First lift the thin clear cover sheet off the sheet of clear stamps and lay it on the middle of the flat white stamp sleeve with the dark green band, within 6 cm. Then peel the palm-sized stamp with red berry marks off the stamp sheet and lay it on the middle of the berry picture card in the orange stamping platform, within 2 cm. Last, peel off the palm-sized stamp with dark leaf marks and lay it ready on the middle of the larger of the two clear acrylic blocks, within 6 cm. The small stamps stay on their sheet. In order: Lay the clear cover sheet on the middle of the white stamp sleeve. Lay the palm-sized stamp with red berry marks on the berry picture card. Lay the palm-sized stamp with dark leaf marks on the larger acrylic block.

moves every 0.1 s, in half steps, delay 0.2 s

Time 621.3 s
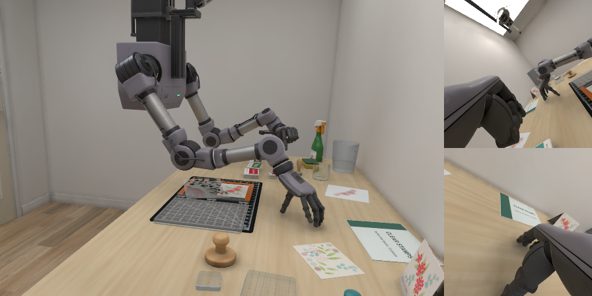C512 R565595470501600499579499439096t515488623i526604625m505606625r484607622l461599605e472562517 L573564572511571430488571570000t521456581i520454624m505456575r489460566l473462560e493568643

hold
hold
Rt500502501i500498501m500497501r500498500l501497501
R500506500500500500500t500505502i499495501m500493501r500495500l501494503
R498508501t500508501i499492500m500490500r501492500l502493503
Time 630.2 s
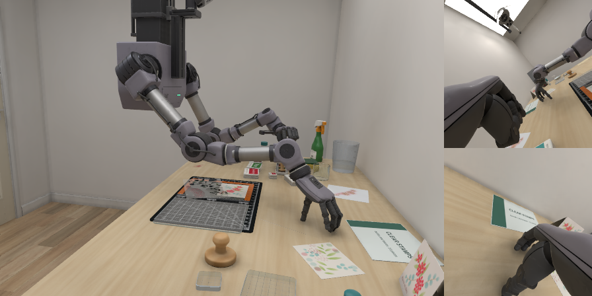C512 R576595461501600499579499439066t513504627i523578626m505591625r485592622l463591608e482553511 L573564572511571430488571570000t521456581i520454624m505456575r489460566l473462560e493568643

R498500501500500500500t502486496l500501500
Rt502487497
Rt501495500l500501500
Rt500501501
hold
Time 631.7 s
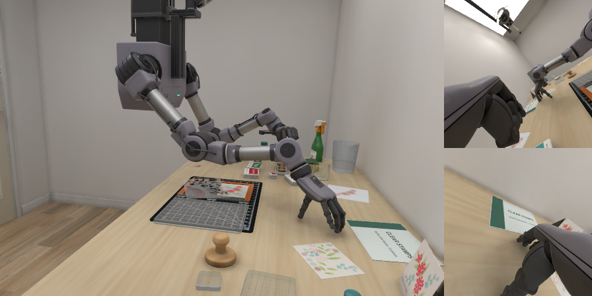C512 R577594461502600499579498439096t515487623i526605625m505606625r484606622l461601604e483552510 L573564572511571430488571570000t521456581i520454624m505456575r489460566l473462560e493568643

R498508501
R500508500
R500508500
R500508500
hold
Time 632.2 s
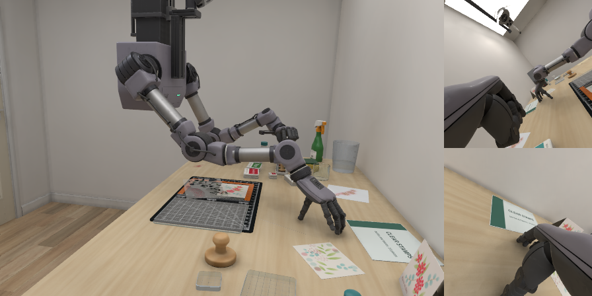C512 R577596461503600498579497439096t515487623i526604625m505606625r484606622l461601604e483553510 L573564572511571430488571570000t521456581i520454624m505456575r489460566l473462560e493568643

R498508501t500502501
hold
hold
Rt500504501i500498500m500498500r500498500l500498501
Rt500507502i499495500m500495500r500495500l501496502
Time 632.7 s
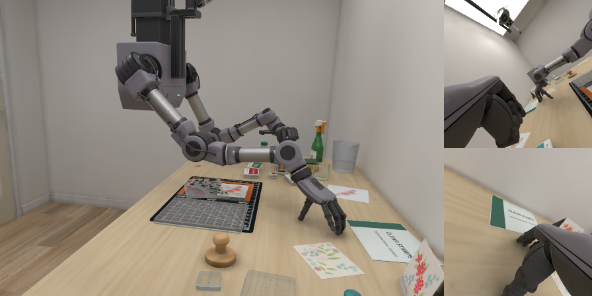C512 R577596460503600498579497439096t515486622i526604625m505606625r484606622l461601604e483553510 L573564572511571430488571570000t521456581i520454624m505456575r489460566l473462560e493568643

Rt500510502i499493500m500491500r501492500l501493503
Rt500510502i499492499m500488500r501490499
Ri500497500m500494501r501491500l501497501
Rt501506502i500497500m500494501r500496500
Rm500495500r500498500
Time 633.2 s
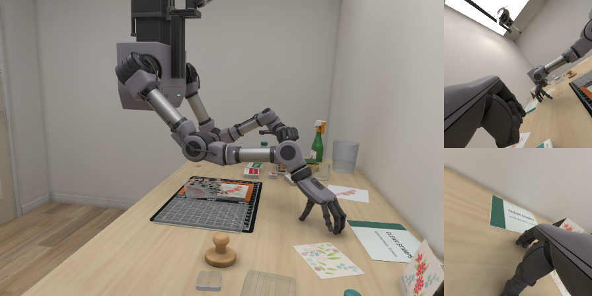C512 R577596460503600498579497439092t514490623i525595625m505600625r485598622l463591608e483553510 L573564572511571430488571570000t521456581i520454624m505456575r489460566l473462560e493568643

Rm500499500
Rt501506500m500502500
Rt501508501
Rt501509501
Rt501510501
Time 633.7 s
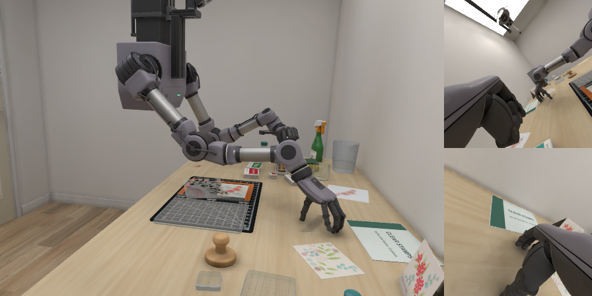C512 R577596460502600499579497439088t514491623i525593625m505595625r485593622l463588609e483552510 L573564572511571430488571570000t521456581i520454624m505456575r489460566l473462560e493568643

Rt501517503i499493501m500496500
Rt501529502i499486501m500492500
Rt502540500i499482500m500489500
Rt502534498
Rt502521497i500496499
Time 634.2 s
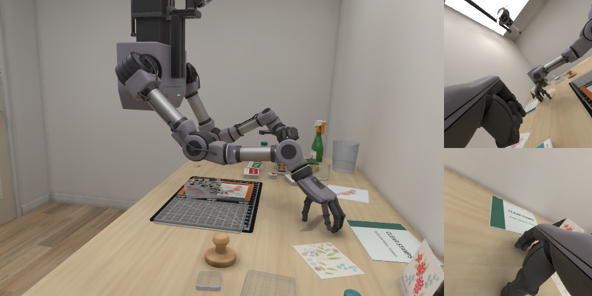C512 R577595460502600499579497439070t514503625i524585626m505591625r485593622l463588609e483552510 L573564572511571430488571570000t521456581i520454624m505456575r489460566l473462560e493568643

Ri499488498m500488499r501488500l502492500
Rt500500499i499490499m500490499r501484500l502489500
Rt500494501i500494500r502483500l503487500
Rt499495501i500498500m500498500r501487500l502490499
Rt500495501
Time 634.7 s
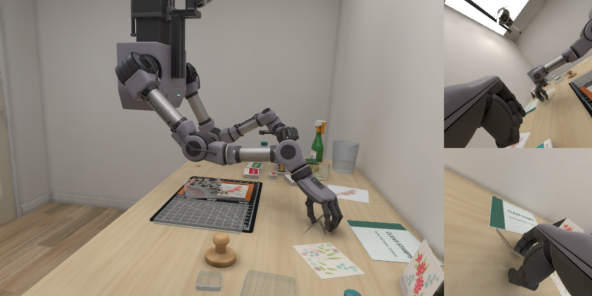C512 R577595460503600498579497439033t515526623i523571625m505576624r486580622l465579610e483552510 L573564572511571430488571570000t521456581i520454624m505456575r489460566l473462560e493568643

R495514502501500502500t500494501i500501500l501496500
Rt500493501m500501500
Ri500502500
R495512504t500493501
hold
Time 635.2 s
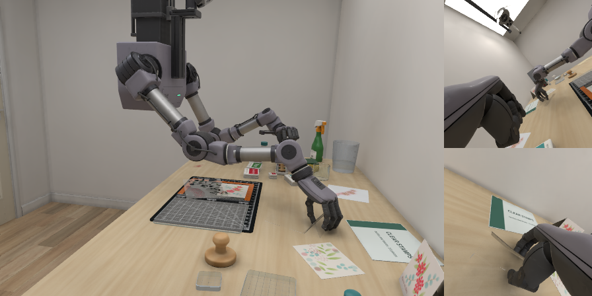C512 R577595460503600499579497439035t515524623i523572625m505576625r487570622l467570609e483552510 L573563572511571430488571570000t521456581i520454624m505456575r489460566l473462560e493568643

Rt500493501
Rt500483502i501512501m500510501r499510501l499506501
Rt500498501i500498500m500498500r500503501
R495514504501500502500t500505500i499492499m500494500r500496499l501497500
R493514505502500505500t500512498i499487498m500490499
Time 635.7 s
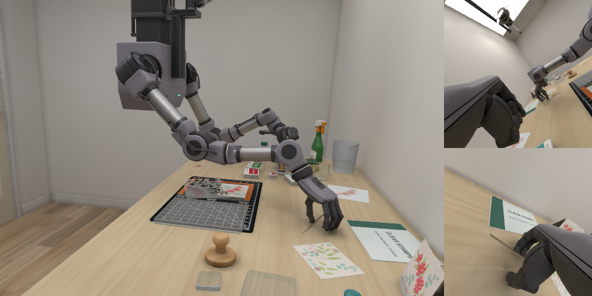C512 R578595460503600499579497439048t516518624i523579626m505581625r487575623l466574610e483552510 L573563572511571430488571570000t521456581i520454624m505456575r489460566l473462560e493568643

R495512502502500505500t500512499i499492499
R497512499502500504500t501512498i500495499m500497499r500497500l501497499
R497510499t501509499i500496500m500497500r500497500
Rt500503500i500498500r500497500l501497500
R496508502500500500500i500498500m500498500r500497500l501497500
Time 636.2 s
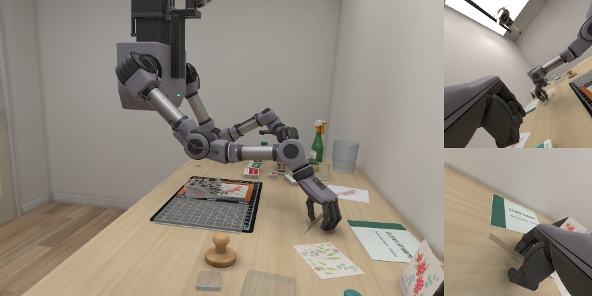C512 R577596460499600501579501439025t516529623i522565624m505571624r487567621l468568609e485551509 L573564572511571430488571570000t521456581i520454624m505456575r489460566l473462560e493568643

Rt500502500i500497500m500497500r500497500l501497500
Rt500503500i500496500m500497500r500497500l501497500
R495506502t500505499i500495499m500497500
Rt500506499i500494499m500497500r500498500l500498500
Rt500507498i500494499m500496500r500497500l500498500
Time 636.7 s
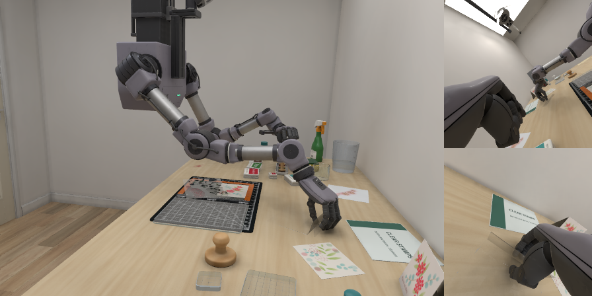C512 R577596460500600500579500439018t516532623i522563624m505567624r488563621l469563609e485551509 L573564572511571430488571570000t521456581i520454624m505456575r489460566l473462560e493568643

R498504501t500507498i500495499l501498500
Rt501507498i500494499m500496500r500497500l501497500
Rt501507498
Ri499494498m500497499r500497500l501497500
Rt501506498i499494498m500497499r500497500
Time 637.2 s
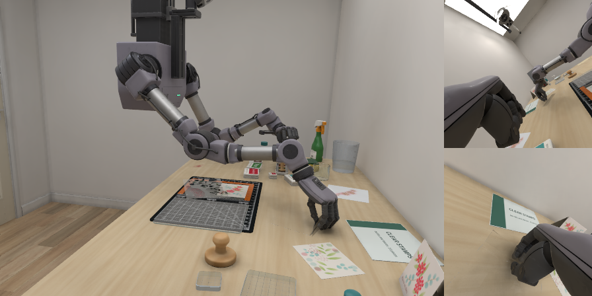C512 R577596460500600500579501439006t516539621i521557624m505562624r488559621l469560609e484551509 L573564572511571430488571570000t521456581i520454624m505456575r489460566l473462560e493568643

Ri499493498r500498499
Rt501506498r500498499l500499500
Rt501507498m500499500l500499500
R498502501r500499500l500498500
Rm500499500
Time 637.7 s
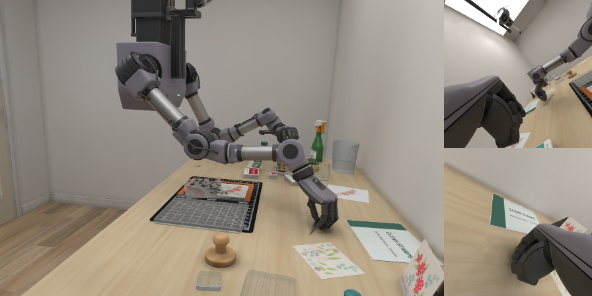C512 R577596460500600501579501439002t516540621i521555624m505558623r488557621l470557609e484551509 L573564572511571430488571570000t521456581i520454624m505456575r489460566l473462560e493568643

R498500501i499493498m500499500
R498496501r500498499l500499500
R498494501t501507498m500498500
R501490502l500499500
R501488502t501508498i499493498r500499500l500499500
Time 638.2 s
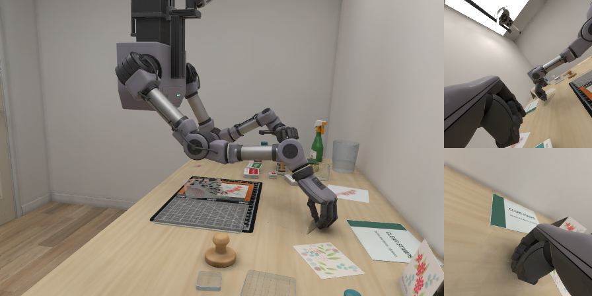C512 R577595460499600501579501439000t516541621i521554624m505557623r488557621l470555609e484551509 L573564572511571430488571570000t521456581i520454624m505456575r489460566l473462560e493568643

R502482504l500499500
R501478506i499492497m500498500l500499500
R498474510t501509497l500498500
R498470512500502500500m500498500
R496466515501506502500
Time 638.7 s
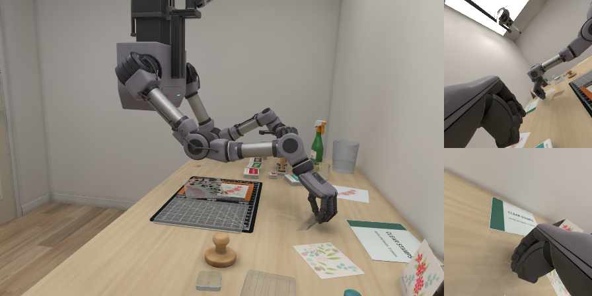C512 R577591461499600501579501439000t516541622i521553624m505556624r488556621l470554609e484551510 L573564572511571430488571570000t521456581i520454624m505456575r489460566l473462560e493568643

R498460520501510502500i499492497m500498499
R496456526502516499500t501509497
R495454533502520499500
R494454535501524502500l500499500
R494454537502526504500
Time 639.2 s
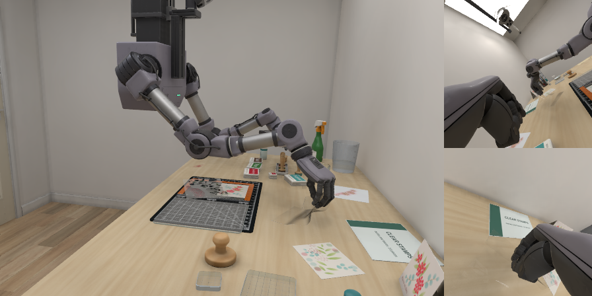C512 R576581467500600502573501432000t515542622i521553624m505555624r488556621l471552609e485551514 L573564572511571430488571570000t521456581i520454624m505456575r489460566l473462560e493568643

R493454540503530501500
R492458541503534501500
R492464543503536503500
R492466543502536504500
R493466544503538501500
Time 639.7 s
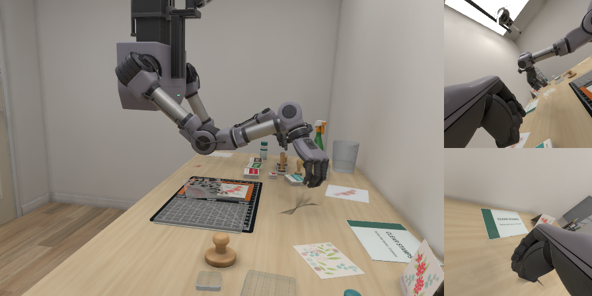C512 R573570477499600503553503415000t515542622i521553624m505555624r488556621l471552609e489549523 L573564572511571430488571570000t521456581i520454624m505456575r489460566l473462560e493568643

R491468545503538501500
R494468542503536503500
R495470539502534504500
R494476531501528502500
R493484525503522501500
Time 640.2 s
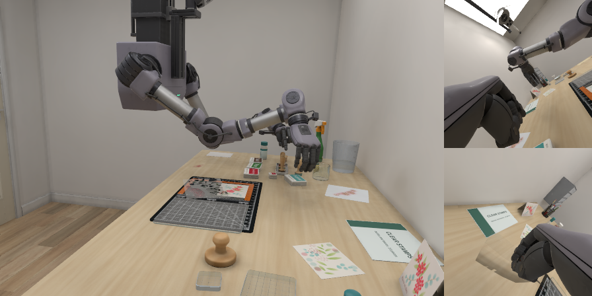C512 R571561488499600506522506403000t515542622i521553624m505555624r488556621l471552609e494543532 L573564572511571430488571570000t521456581i520454624m505456575r489460566l473462560e493568643

R497490512
hold
hold
hold
B502498502
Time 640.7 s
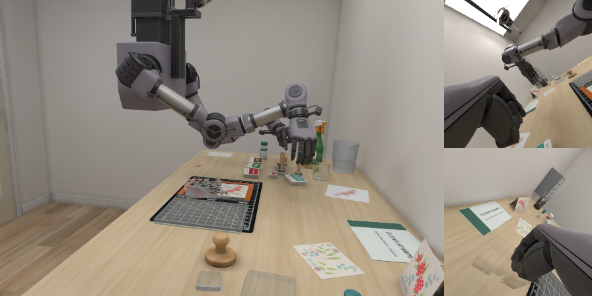C512 R571558492500600507509507401000t515542622i521553624m505555624r488556621l471552609e496539535 L573564572511571430488571570000t521456581i520454624m505456575r489460566l473462560e493568643

B509490506
B519480512
B529470518
R503498497 B537462523
B542456527
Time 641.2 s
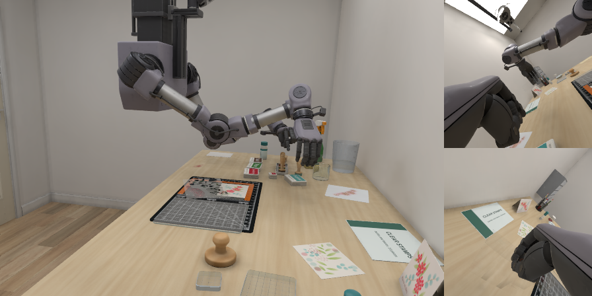C512 R576558489500600507512507401000t515542622i521553624m505555624r488556621l471552609e499539531 L576564569513571430487571569000t521456581i520454624m505456575r489460566l473462560e494568640

B544454528
B543456528
B540459526
B534465522
B526473517
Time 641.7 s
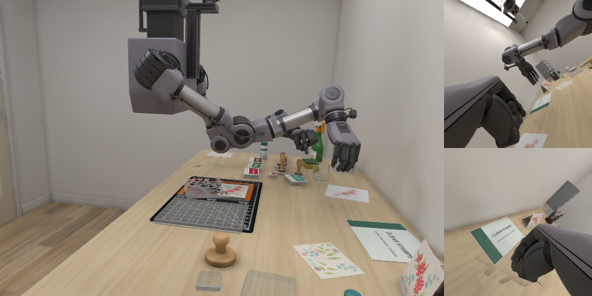C512 R600558476499600507521507402000t515542622i521553624m505555624r488556621l471552609e518539512 L593564556519570432480571568000t521456581i520454624m505456575r489460566l473462560e503568619

B515484510
Rt502509496m500498499
hold
hold
hold
